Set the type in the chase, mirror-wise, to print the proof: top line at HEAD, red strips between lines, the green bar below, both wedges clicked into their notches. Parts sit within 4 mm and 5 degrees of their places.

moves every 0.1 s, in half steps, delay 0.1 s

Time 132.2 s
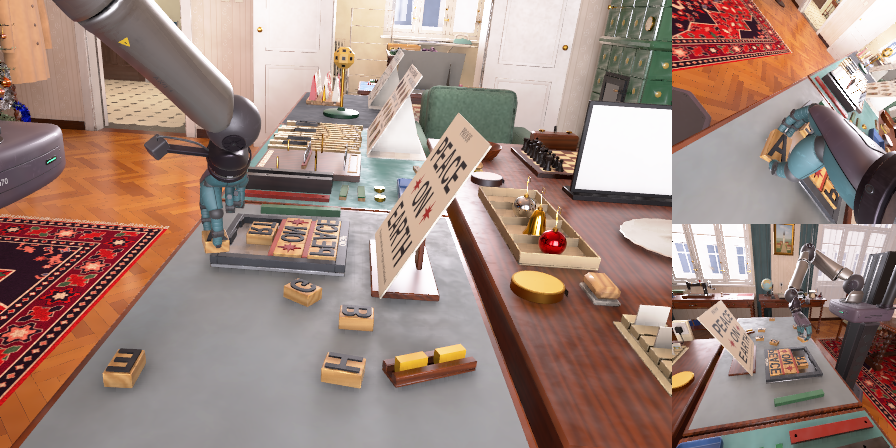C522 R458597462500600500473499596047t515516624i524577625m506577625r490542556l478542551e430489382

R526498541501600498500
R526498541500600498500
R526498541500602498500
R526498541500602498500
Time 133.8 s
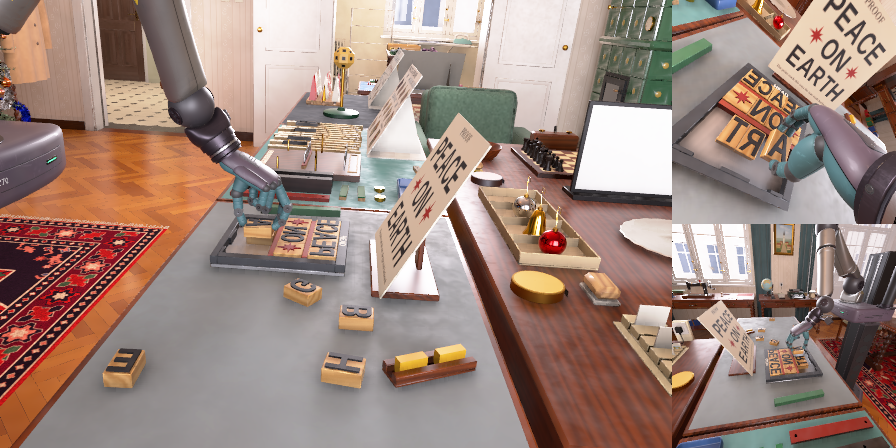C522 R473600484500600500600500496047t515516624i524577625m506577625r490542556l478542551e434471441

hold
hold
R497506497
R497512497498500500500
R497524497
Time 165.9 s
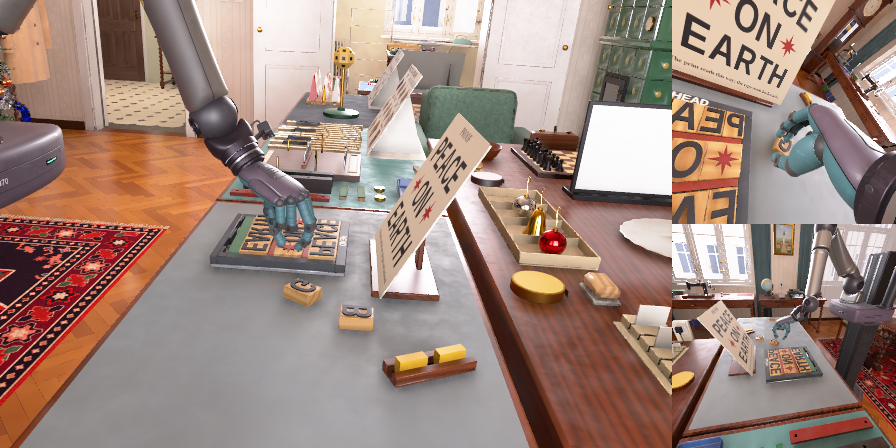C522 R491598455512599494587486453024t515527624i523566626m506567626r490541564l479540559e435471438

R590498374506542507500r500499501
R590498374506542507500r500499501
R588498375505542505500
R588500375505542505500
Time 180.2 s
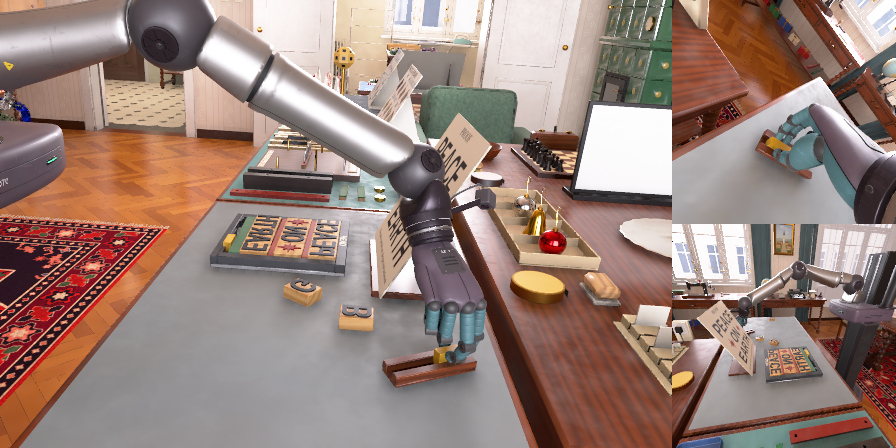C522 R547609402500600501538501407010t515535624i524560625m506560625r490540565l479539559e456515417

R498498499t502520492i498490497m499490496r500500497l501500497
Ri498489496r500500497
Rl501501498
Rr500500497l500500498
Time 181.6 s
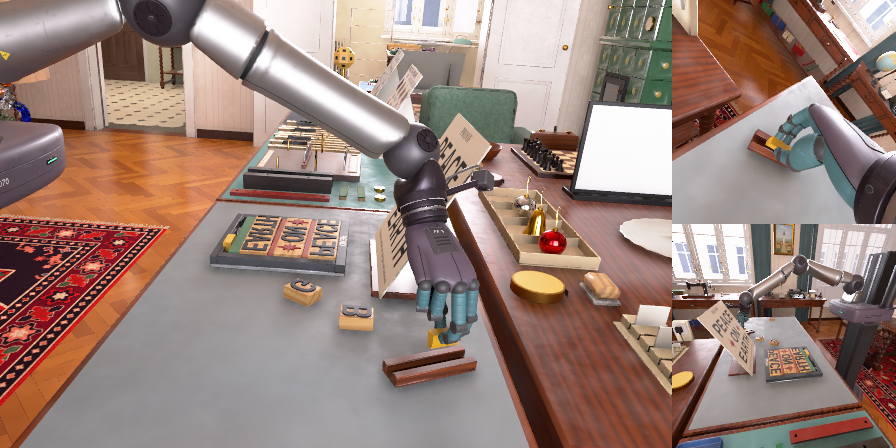C522 R543601403502600501530500405009t515536624i524560625m506560625r490541557l478541552e454506416

R374488587501510496500
R382496601501490498500
R389498616500470500500
R397498623500458502500
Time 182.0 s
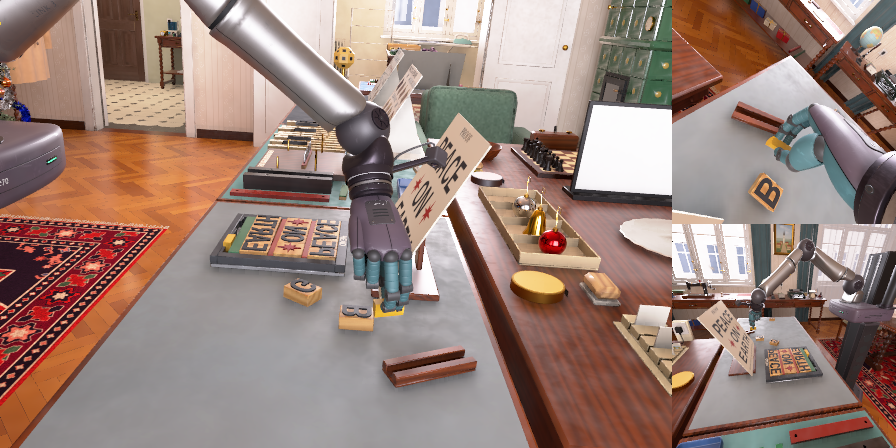C522 R524598415506600501520500402009t515536624i524560625m506560625r490542556l478542551e448490420

R402498627500450502500
R407498628499446502500
R407498628499444502500
R407498628499442502500
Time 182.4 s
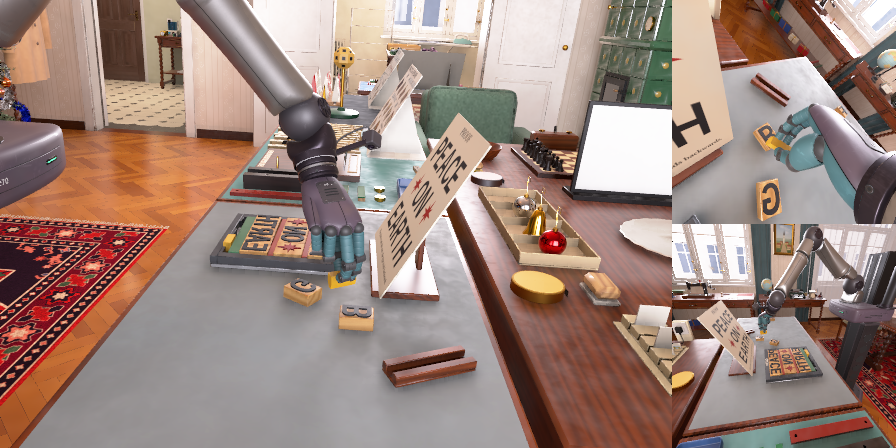C522 R511597432505600502540500408009t515536624i524560625m506560625r490542556l478542551e442479427

R407498628500442502500
R407498628500442502500
R409498628499444502500
R409498630499444502500
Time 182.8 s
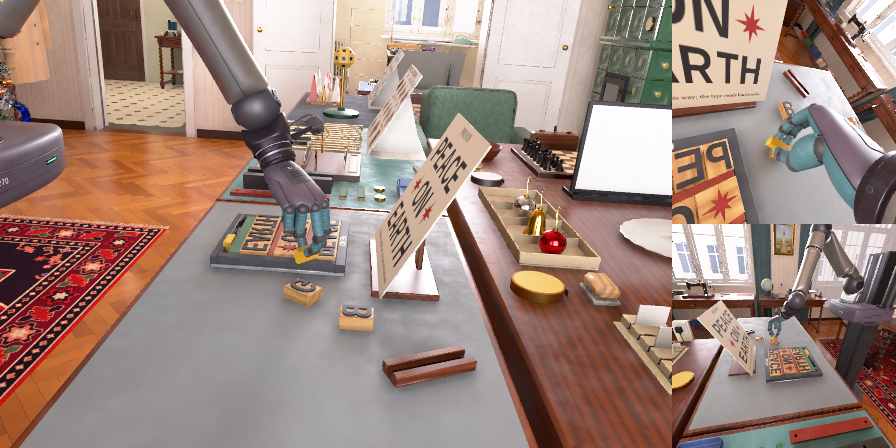C522 R495597455503600503569500428009t515536624i524560625m506560625r490542556l478542551e437473435

R409498630498442500500
R409498628498442500500
R407498628500442500500
R409498628498444500500
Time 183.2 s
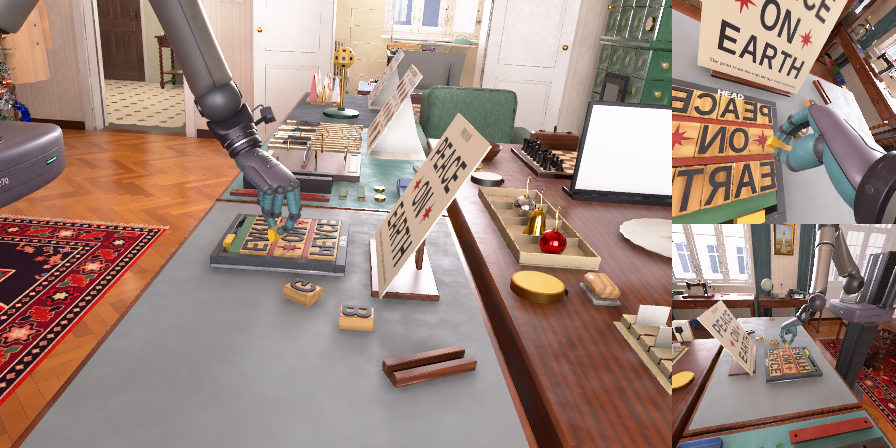C522 R480597476502600502588499453009t515536624i524560625m506560625r490542556l478542551e433471443

R409498628498444500500
R413500621498446500500
R428510597500456500500
R448518568500468500500
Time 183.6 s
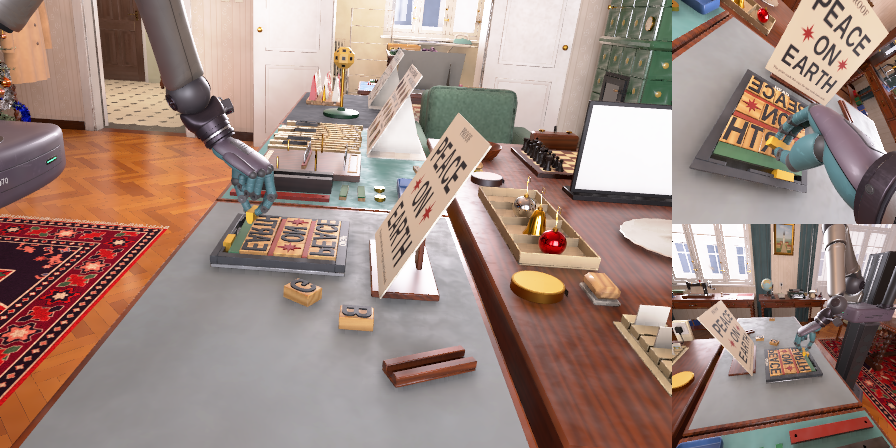C522 R466597496501600501598499482009t515536624i524560625m506560625r490542556l478542551e431470452

R470518538
hold
hold
hold
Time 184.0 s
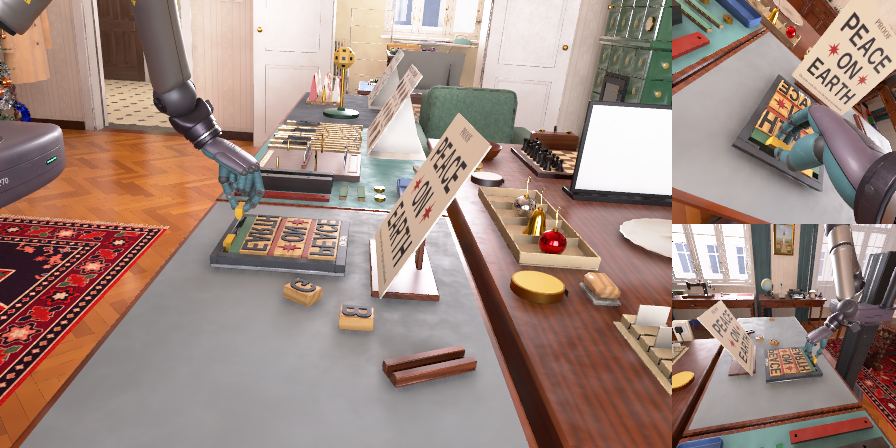C522 R460600505501600501600499496009t515536624i524560625m506560625r490542556l478542551e431473457

hold
R497512495515500501500
R496524493525502500500
R494528491525502500500
R495522495
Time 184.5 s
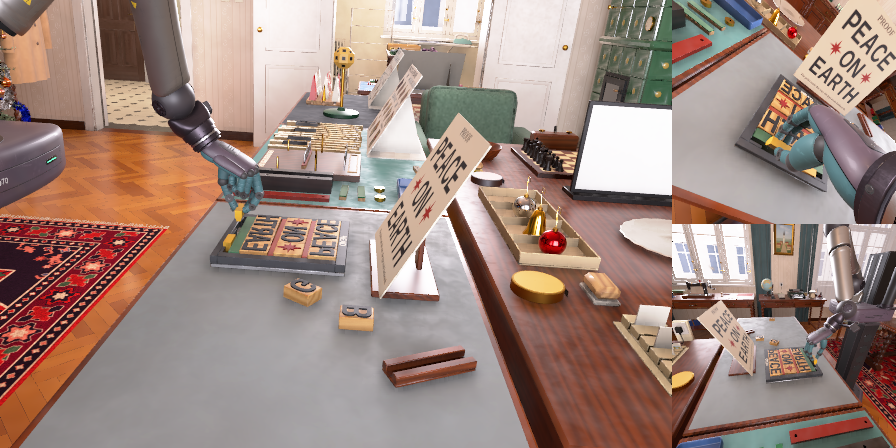C522 R460601505501600506600500495009t515536624i524560625m506560625r490542556l478542551e433474456

R495514495
R497506495
R499504496494500499500
R500506500487500499500
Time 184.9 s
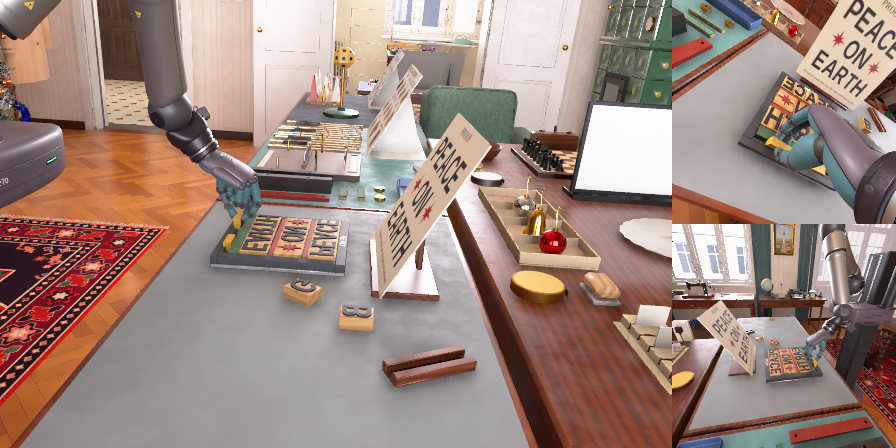C522 R459605505501599513600500495009t515536624i524560625m506560625r490542556l478542551e435476455

R501508506482500500500
R501508506482500500500t501514495i499492497m500492496r500501500
R501506504484500502500t500505499i500497499m500497499
R499504502t500499500i500501500m500501500r500499500
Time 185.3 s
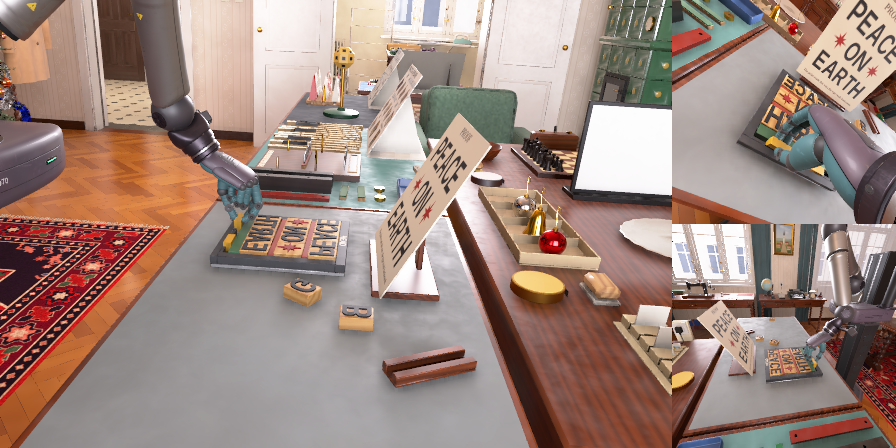C522 R460606505501600505600500495009t515536624i524560625m506560625r490542556l478542551e435477459

Rt500497500i500504500m500504500r500499500
hold
hold
Rt500498500r500500502l500499501
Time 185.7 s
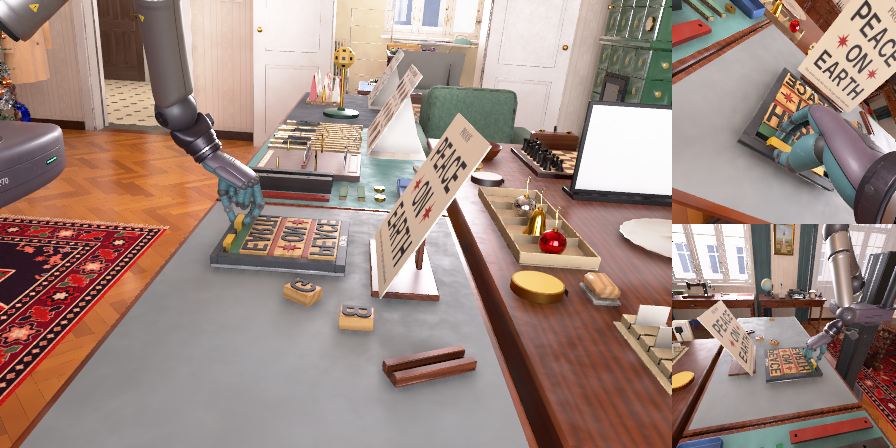C522 R460607505500600501600500495015t514533624i524563625m506563625r490542556l478542551e434478461

Rt501498500r500500504l500498504
Rt501498500r500499503l500499503
R496490499i500501500r500499506l501499505
R493474497t500499500
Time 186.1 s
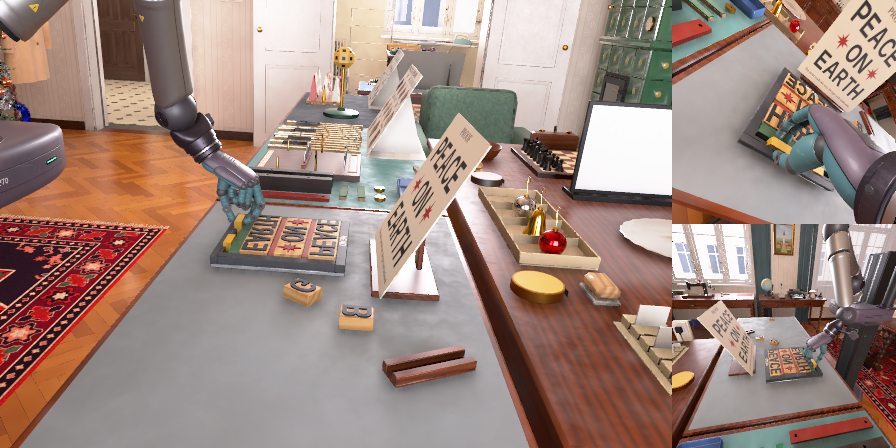C522 R460607506500600501600500495018t515530624i524563625m506564625r490541560l478540554e434478461

R485466497r500500504l500500503
R475472498r500500502l500500502
R473488498r500500502
R479502499500500502500
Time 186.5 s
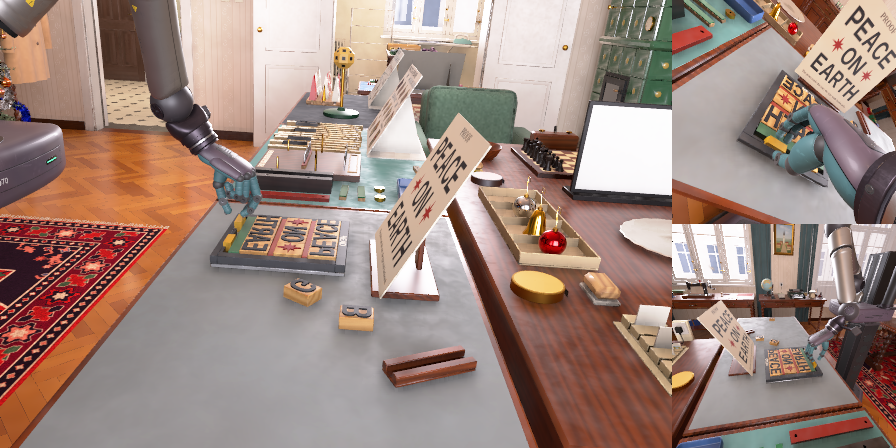C522 R457602505500600501600500495019t515530624i524564625m506564625r490540565l478540558e432475459

R489510498l501500501
R495516497
R500518498
R500520498
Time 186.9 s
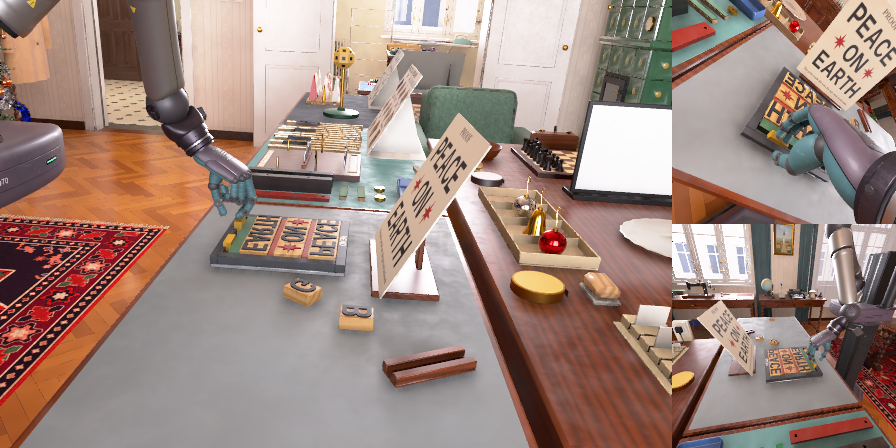C522 R456604505499600501600501495019t515530624i524564625m506564625r490540566l479539559e432475460

R500520498
R498520499
R495522497i500501501m500502501
R495522497m500503502
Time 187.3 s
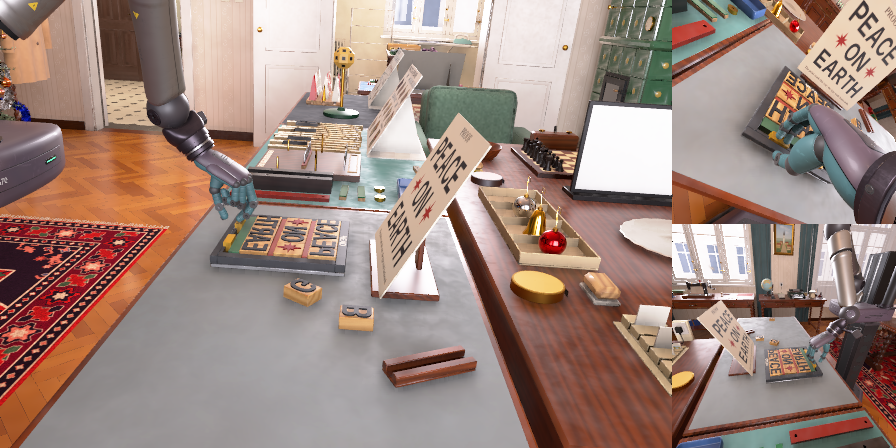C522 R456606506500600502600500495018t515530624i524563624m506562624r490540566l479540559e433477461

Ri500503502
hold
Rm501505503
Ri500505502m501506503
R493516496i501506503m501507503
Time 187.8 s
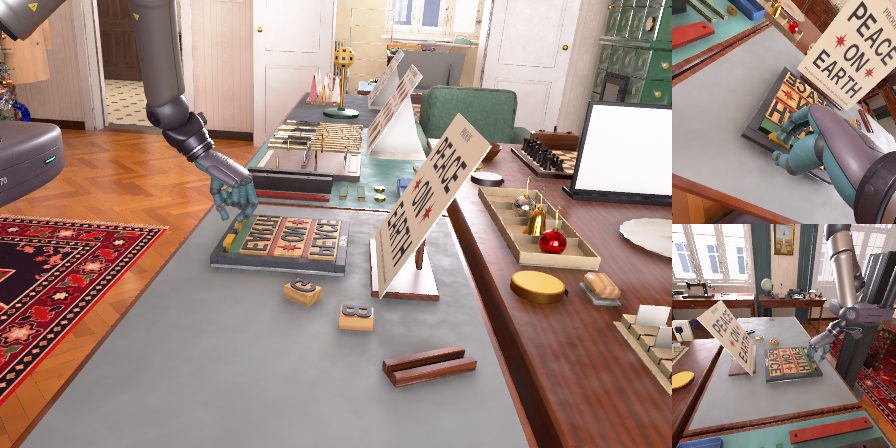C522 R456606506501600502600499494017t515530624i523561624m506561624r490540566l479540559e434478462

R493496496
R493472496t500493500i501514503m501514503
R490442492t500482500i501527500m501527501
R487414489i500522499m500521499
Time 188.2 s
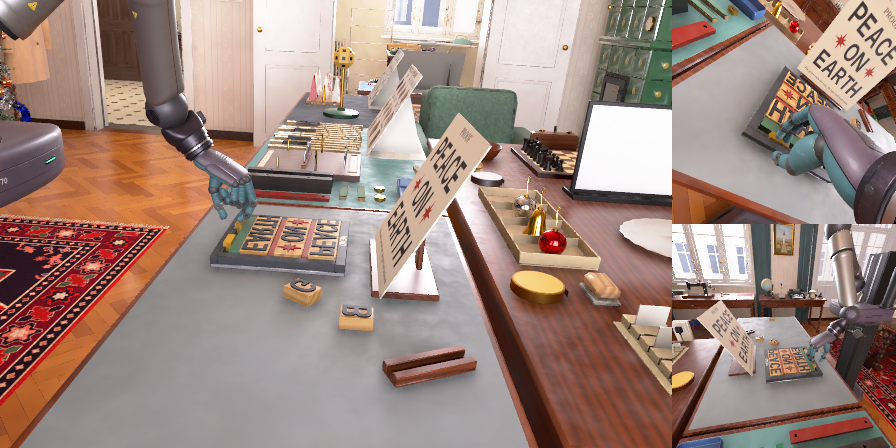C522 R456605505500600501600500495024t515528624i524567627m507568626r490540566l479540559e433476461

R477402483i499507498m499507498
R470404478t500496500i499497499m499496499
R468408477i500495500
R468412477
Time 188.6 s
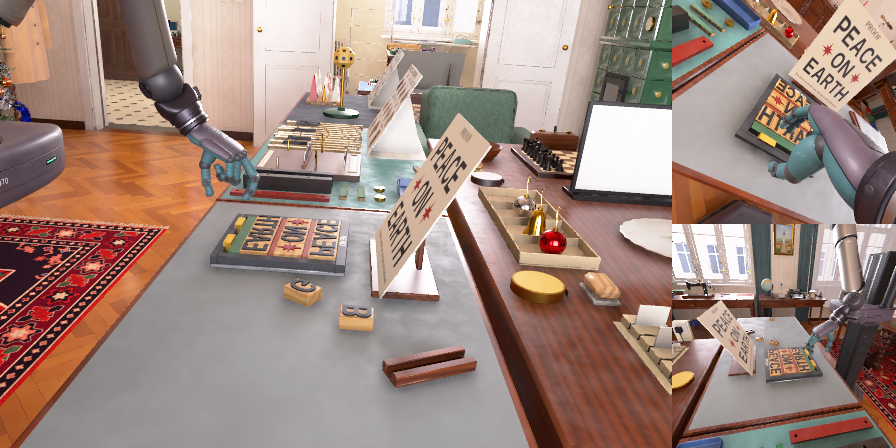C522 R453592504500600501600501495057t515512624i523584625m506585625r490540566l479540559e424465454

R470420476
R475432479
R482454486
hold
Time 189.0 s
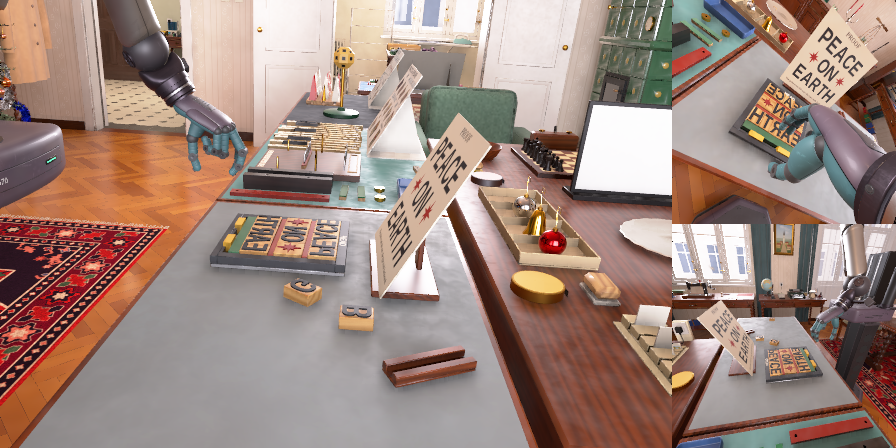C522 R449579500500600501600500495056t515512624i524582626m506582625r490540566l479540559e413456447

hold
hold
hold
hold
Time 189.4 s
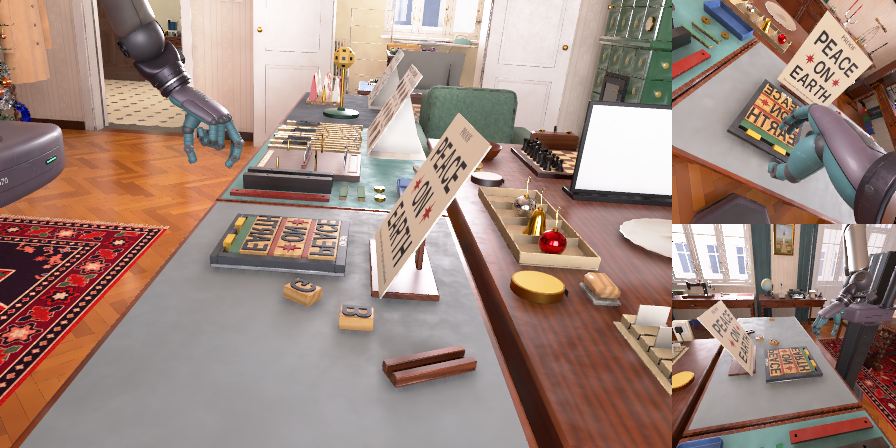C522 R448576499499600501600501495056t515512624i524582626m506582625r490540566l479540559e410454445

hold
hold
hold
hold
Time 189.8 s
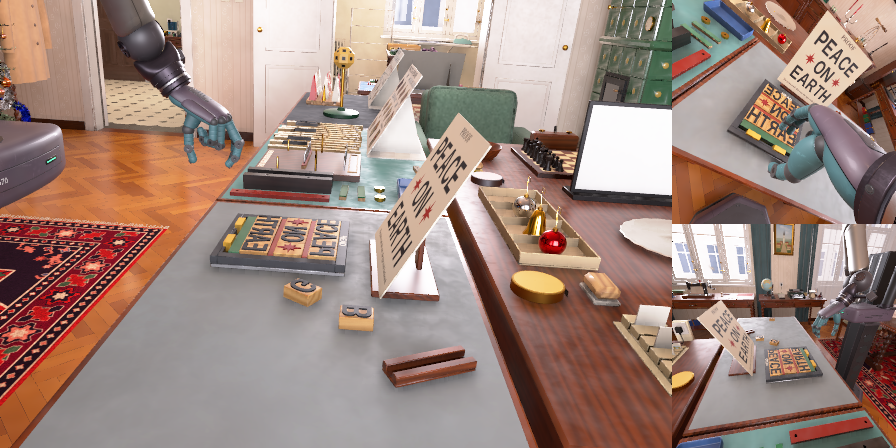C522 R448576499499600501600501495056t515512624i524582626m506582625r490540566l479540559e410454445

hold
hold
hold
hold
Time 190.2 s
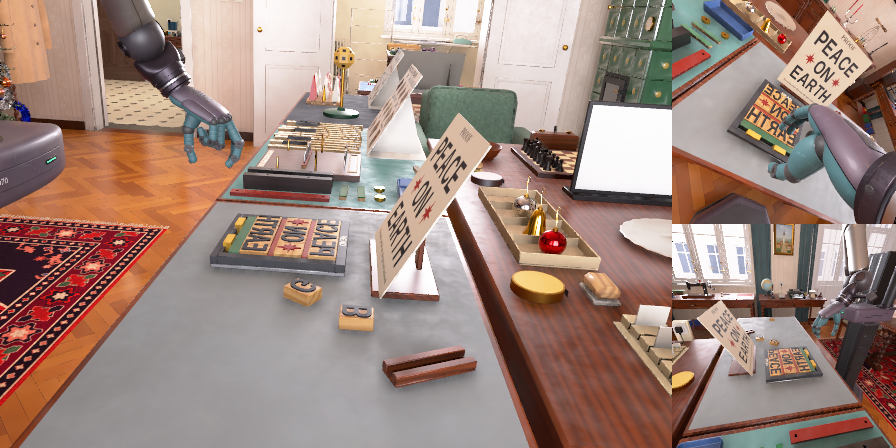C522 R448576499499600501600501495056t515512624i524582626m506582625r490540566l479540559e410454445

done
